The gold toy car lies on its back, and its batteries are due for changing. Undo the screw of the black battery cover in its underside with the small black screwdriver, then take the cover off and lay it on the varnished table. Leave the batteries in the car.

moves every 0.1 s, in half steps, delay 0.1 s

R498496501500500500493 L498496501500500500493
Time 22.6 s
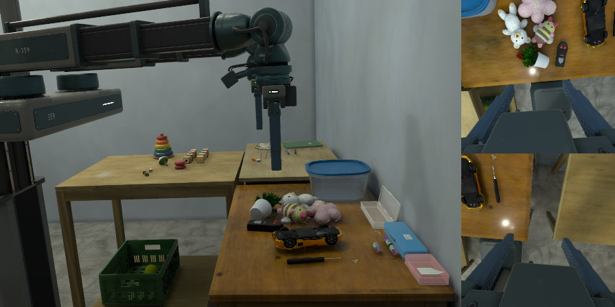C512 R520545437500600500491500400080e496482446 L520545560499600500490500400080e496482566

R504496507500500496500 L494496494497504499500
R511496517499498491485 L487496487492508498485
R520494528498496485500 L478496476485514498500
R529492539496496479493 L469494465477520498493
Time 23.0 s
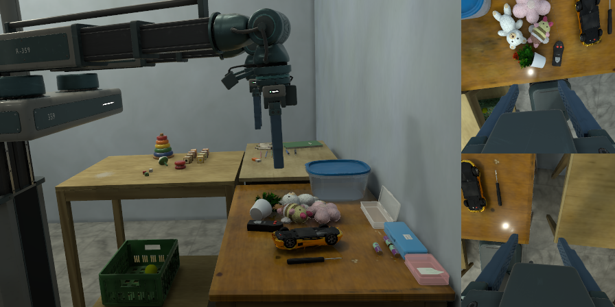C512 R522545439504600499492500400065e495482448 L519545558500600496486496401065e495482566

R533490546497496476500 L463490459475522497500
R533488546497496476492 L463488459474522495493
R533484546497496476500 L465484458474524492500
R531482547498496473493 L465482458474524492493
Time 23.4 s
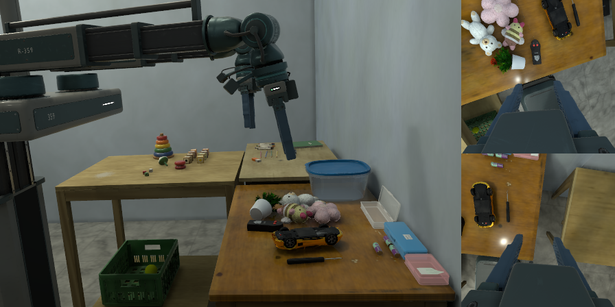C512 R529543448522598497495498400051e492482457 L511543549501597477469478407051e487482568

R530480549499494472500 L465480458473522491500
R528478549499496475491 L466476460475520490490
R525474548499496475500 L466474460474520488500
R526472550499496472500 L466470460474520488500
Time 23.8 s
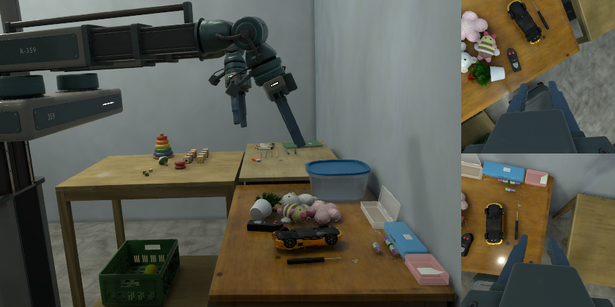C512 R536540459540592497498498400035e487482466 L504539540503591459453465419034e479482570

R524468551500498474500 L465468463473520486500
R522466550502498473500 L466464464474518485500
R517464551502498473500 L465462465473516484500
R515462552502498473500 L465460465473516484500
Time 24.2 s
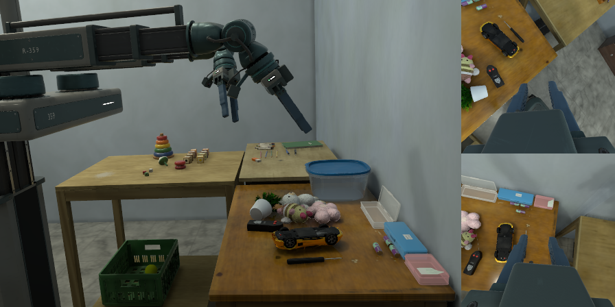C512 R541533470557582499500499400035e481482475 L497533531505581441438456435034e471482572

R511464545501498476500 L470464471477514486500
R508470532500498481500 L477470479483510487500
R503482520500498488500 L486480490488506491500
R500490507 L493490497
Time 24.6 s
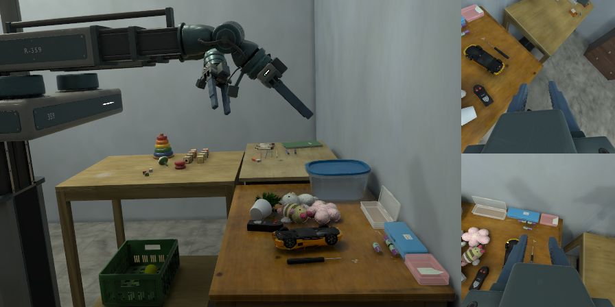C512 R544527478569572500501499400035e476482482 L492526525507570429428455448034e464482574

L497496499
R498496501
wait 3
L496496500
hold
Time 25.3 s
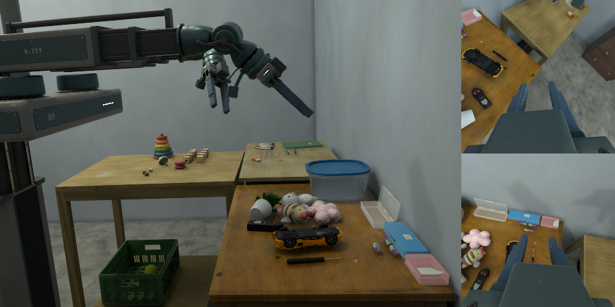C512 R544527479570571501501500400035e475482483 L491526525507569428427454449034e463482575

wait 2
R497498499 L497500502
R497504499e502506499 L497504502e500506500
R498512501e500516500 L497512499e500516500
R498520501e500524500 L497522499e500524500
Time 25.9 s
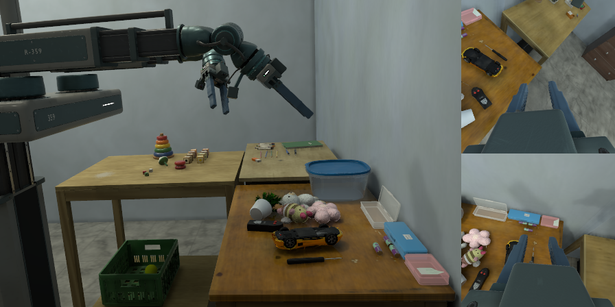C512 R544528479570571501501500400035e475483483 L491527525507569428427454449034e462483575

R498528501e500532500 L498528501e500532500
R497536499e500538500 L498536501e500538500
R497542499e502542499 L498542501e502542499
R498548501e504544500 L498548501e501544497
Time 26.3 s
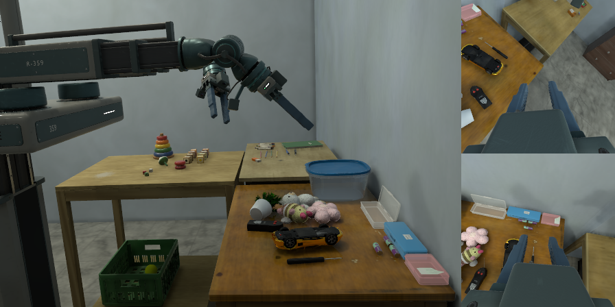C512 R544535479570571501501500400035e475489483 L491534525507569428427454449034e463489575

R498554501e507544500 L498554501e501544494
R498550501e504544500 L497552499e501544494
R498548501e502544499 L497550499e501544497
R497550502e502544499 L497550502e501544497
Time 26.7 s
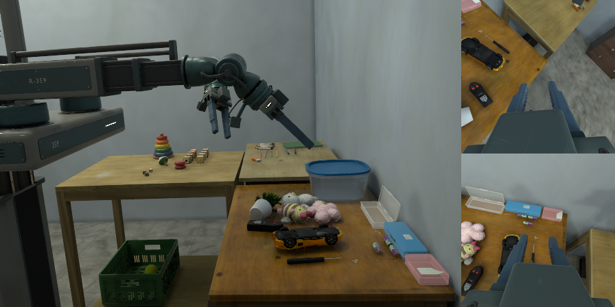C512 R544546479569572501501500400035e476499483 L491545525506571429427455448034e463499574

R497548502e502544499 L498548501e500544500
R497546499e500544500 L498546501e500544500
R497546499e500544500 L497546499e500544500
R498546501e502544499 L497548499e500544500
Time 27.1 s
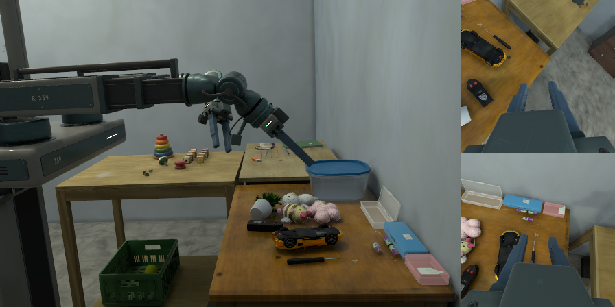C512 R544556479569573501501499400035e476509483 L491555525506571429427455448034e463509574

R498548501e502544499 L498548501e500544500
R498548501e502544499 L498548501e500544500
R498548501e502544499 L498548501e500544500
R498548501e502544499 L498548501e499544498
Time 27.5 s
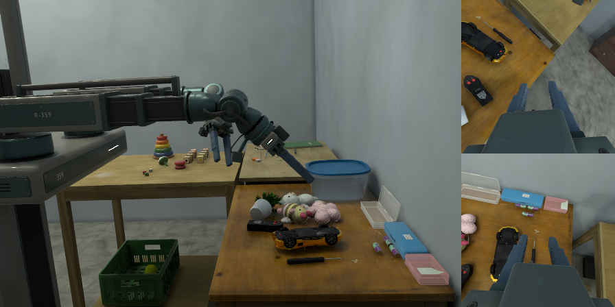C512 R544566479569573501501500400035e476519483 L491565525506571429427455448034e463519574

R497548499e502544499 L498550501e499544498
R497548499e502544499 L498550501e499544498
R498548501e502544499 L497548499e499544498
R498548501e502544499 L497546499e500544500
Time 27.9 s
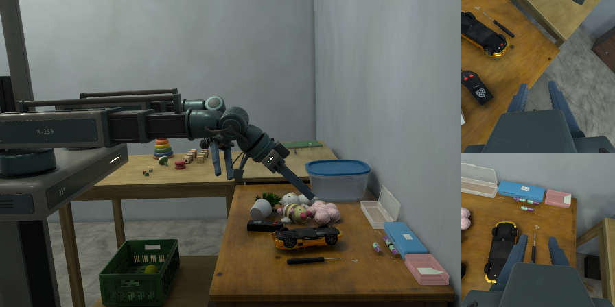C512 R544576479569573501501500400035e476529483 L491575525506571430427455448034e463529574

R498546501e500544500 L498546501e500544500
R498544501e499544498 L498546501e500544500
R498546501e500542500 L497548502e500542500
R497548499e502544499 L498548501e499544498
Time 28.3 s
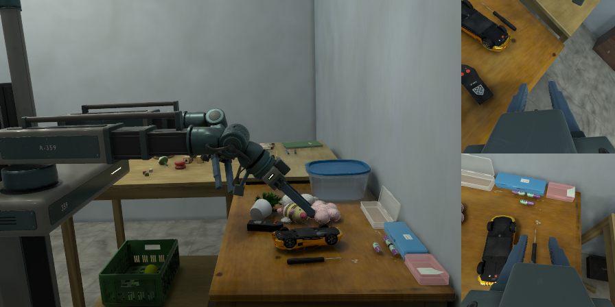C512 R544586479569572501501500400035e476539483 L491585525506570429427455448034e463539574

R497546499e502542499 L498546501e502542499
R498548501e502544499 L497548499e501544497
R498548501e502544499 L497548499e499544498
R498546501e500544500 L498548501e502544499
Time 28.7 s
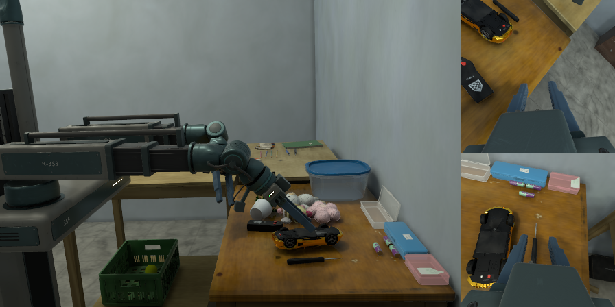C512 R544596479569573501501500400035e476549483 L491595525506571430427455448034e463549574

R497546499e500544500 L498546501e500544500
R498544501e499544498 L498544501e501544502
R498536501e496544500 L498538501e500544504
R498528501e494536499 L498528501e500536504
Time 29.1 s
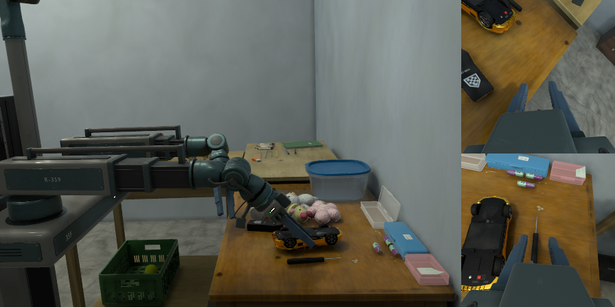C512 R544606479569572501501500400035e476559483 L491605525506570429427455449034e463559574

R497518499e499522498 L498518501e501522502
R497508499e500510500 L498508501e500510500
hold
hold
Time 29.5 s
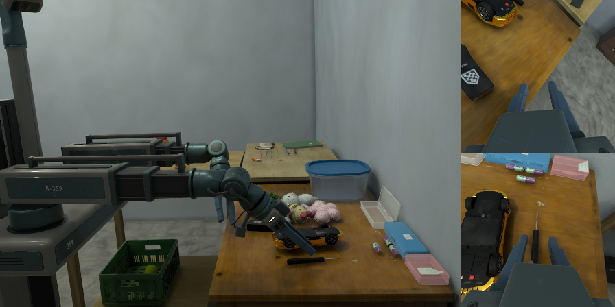C512 R544610479570571501501500400035e475565483 L491609525507569428427454449034e463565575

hold
R501500502501500502500
R502504503500498504500
R502508503501498506500
R500508504500498507500
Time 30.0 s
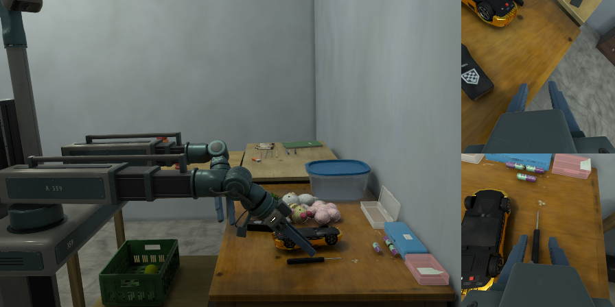C512 R544611479568573501502500400035e476565483 L491608525507569428427454449034e462565575

R499510503500498507500
R499510503501500509500
R498508501501500509500
R498506501500500507500
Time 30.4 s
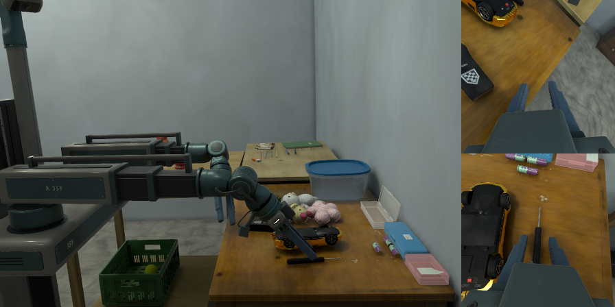C512 R544613480564577502503500400035e479565483 L491608525507569428427454449034e462565575

R498506501499500506500
R498504501500500504500
R498502501500500504500
R500502500
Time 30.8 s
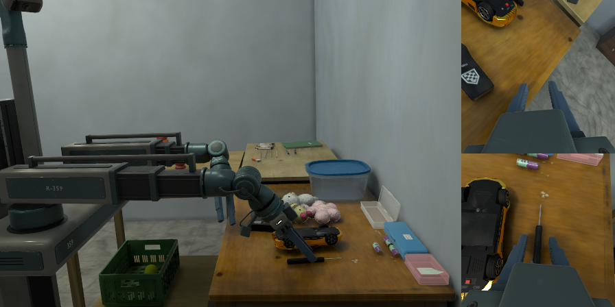C512 R544615480560580502503501400035e482565483 L491608525507569428427454449034e462565575

R500500500499500503500
R498500501
R498500501501500502500
R497500499499500503500
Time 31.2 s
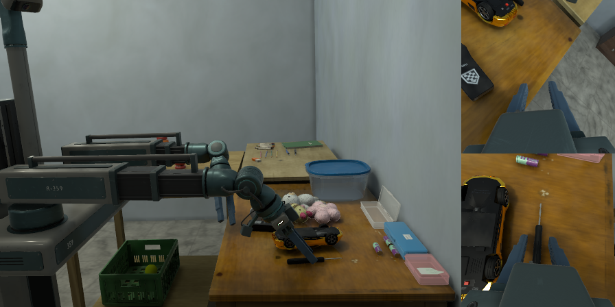C512 R545616480559581502503500400035e483565483 L491608525507569428427454449034e462565575

R497502499499500503500
hold
R498500501501500502500
R498500501499500503500
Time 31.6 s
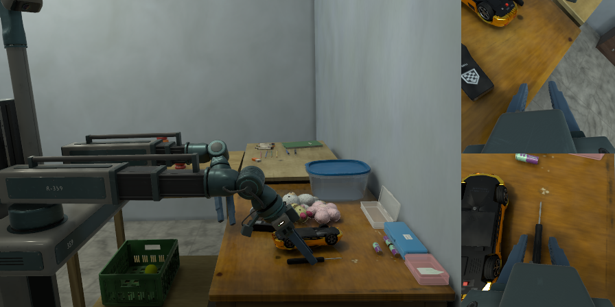C512 R544617480557582502503500400035e484565483 L491608525507569428427454449034e462565575

R500500500499500503500
R498500501
R497502499499500503500
R497502499499500503500
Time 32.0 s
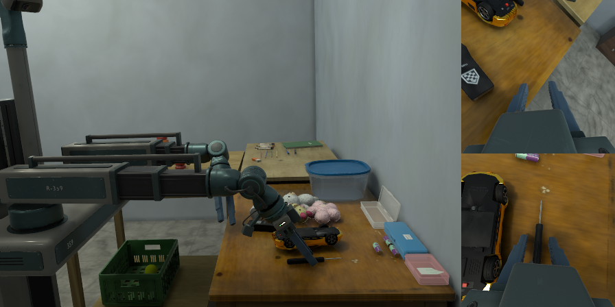C512 R544617480555583502503500400035e485565483 L491608525507569428427454449034e462565575

R500500500499500503500
R498500501501500502500
R498500501501500502500
R497502499499500503500
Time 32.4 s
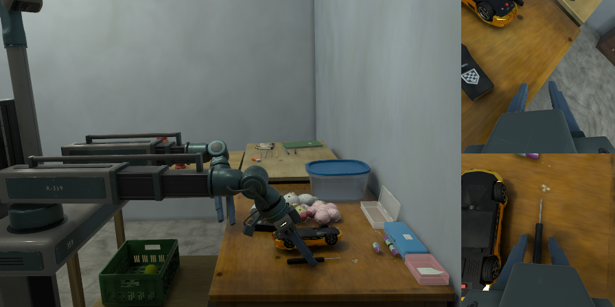C512 R545618480554584502503500400035e486565483 L491608525507569428427454449034e462565575

R498498501500500500500
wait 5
R500498500
R503498501500500500465
hold
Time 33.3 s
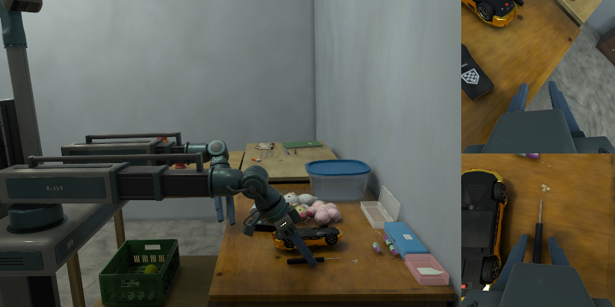C512 R545618480553584501502500400034e486565483 L491608525507569428427454449034e462565575

hold
hold
hold
hold
hold
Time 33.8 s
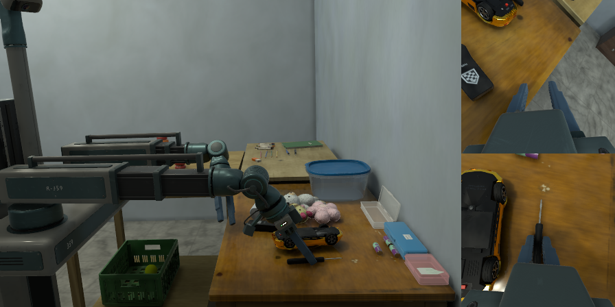C512 R545618480553585501502500400014e486565483 L491608525507569428427454449034e462565575

hold
R502494499 L500496500
R502486499e501490497 L500488500e500490500
R500474500e501478497 L498476501e500478500
R498462501e500466500 L498464501e500466500
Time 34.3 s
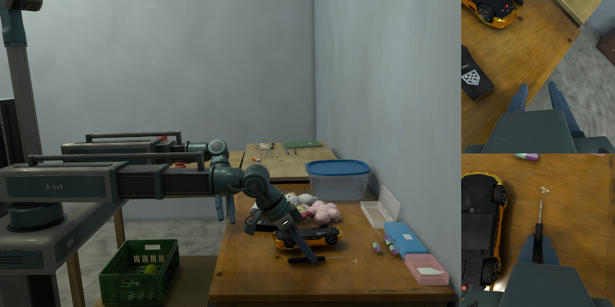C512 R545617480554584502503500400014e487564483 L491607525507569428427454449034e463564575

R498452501e497460499 L498454501e498460501
R498444501e493456500 L497446499e498456504
R497440502e490456499 L497440499e499456506
R497440499e492456498 L498442501e499456506
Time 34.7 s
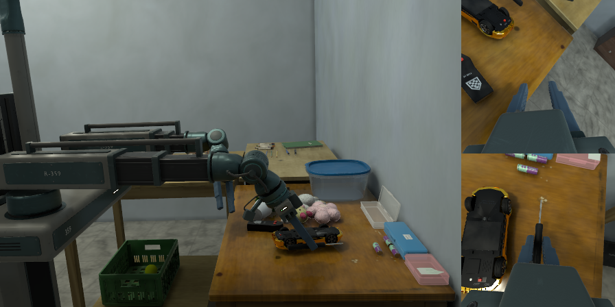C512 R545607480555584502503500400014e486555483 L491597525507569427427454450034e463555575

R497444499e496456498 L498446501e499456503
R498444501e499456498 L498446501e498456501
R498446501e499456498 L498448501e500456500
R498446501e499458498 L497450499e500458500
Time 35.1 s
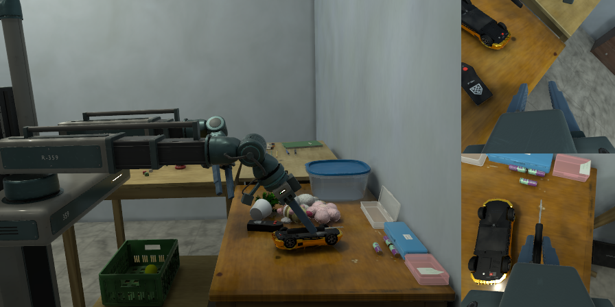C512 R545597480555583502503500400014e485545483 L491587525507568427427453450034e462545575

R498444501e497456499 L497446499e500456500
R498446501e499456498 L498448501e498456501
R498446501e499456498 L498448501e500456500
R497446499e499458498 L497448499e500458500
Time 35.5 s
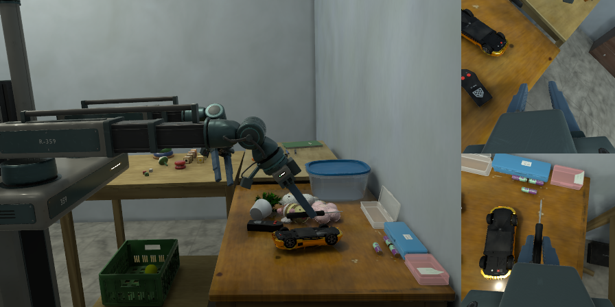C512 R545587480555584502503500400014e486535483 L491577525507568427427454450034e462535575

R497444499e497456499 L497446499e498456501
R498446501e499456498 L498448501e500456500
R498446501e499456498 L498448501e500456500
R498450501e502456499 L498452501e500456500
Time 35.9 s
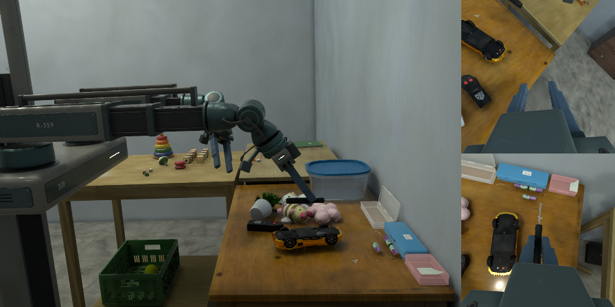C512 R545577480555584502503500400001e486525483 L491567525507568427427454450034e462525575

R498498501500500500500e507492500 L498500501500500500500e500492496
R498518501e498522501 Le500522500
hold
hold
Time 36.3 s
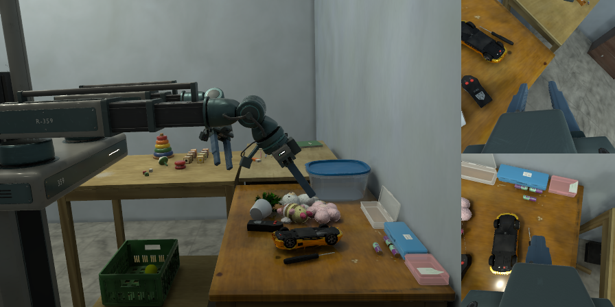C512 R545576480555584502503500400000e486523483 L491566525507568427427454450034e463523575

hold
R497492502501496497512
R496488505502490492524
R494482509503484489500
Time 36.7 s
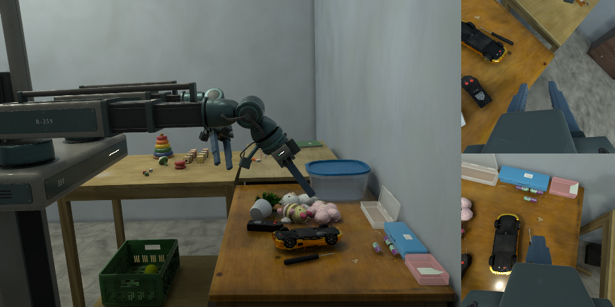C512 R545575480556583503505500400000e485523482 L491566525507568427427454450034e463523575

R493478511503480486531
R492474510503480482500
R491472508501480483500
R493474507501484486500
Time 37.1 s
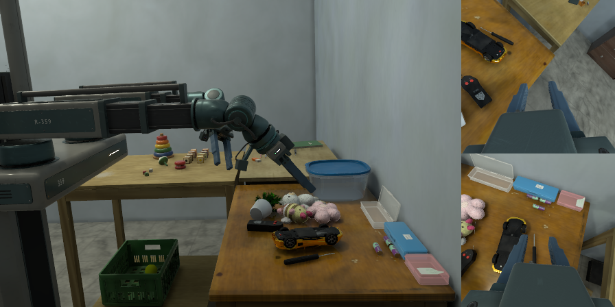C512 R544571482564576513519501402034e480523479 L491566525507568427427454450034e463523575

R495480503500490488500
R497486502500496493500
hold
hold
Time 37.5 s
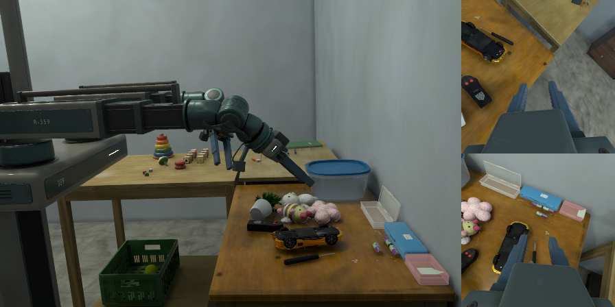C512 R543568483568571518526500403034e476523477 L491566525507568427427454450034e463523575

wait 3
R497498502
hold
R497496502
hold
hold
R497498499
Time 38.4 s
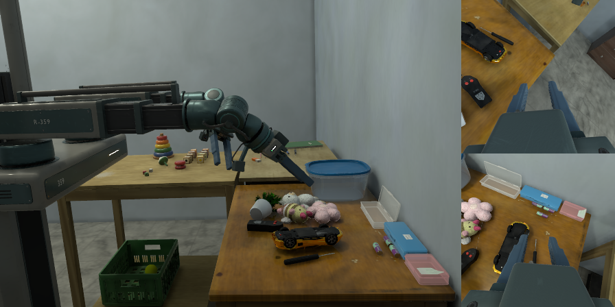C512 R543568483568571518525500403034e476523477 L491566525507568427427454450034e463523575

R497504499e501506497 L497504499e500506500
R497514499e501518497 L497514499e500518500
R498526501e501530497 L498526501e500530500
R498538501e503538498 L498538501e500538500
R498548501e506544499 L498548501e501544497
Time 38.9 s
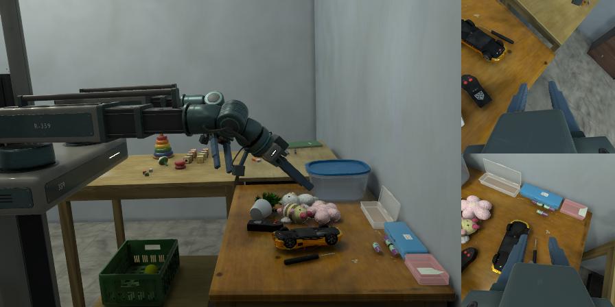C512 R543572483568571518526500403034e476527477 L491570525507568427427454450034e462527575

R498554501e507544500 L498554501e501544494
R498550501e506544499 L498552501e500544496
R498548501e503544498 L497550499e501544497
R497546499e502544499 L497546499e499544498
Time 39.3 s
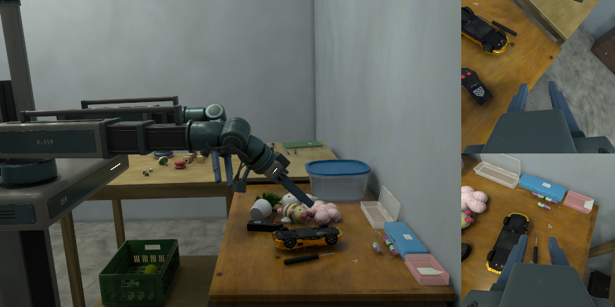C512 R543582483567572518526500403034e476537477 L491580525506569428427454449034e463537575

R497548499e503544498 L498548501e500544500
R498546501e503544498 L498548501e500544500
R500548500e503544498 L498548501e500544500
R498548501e503544498 L498548501e500544500
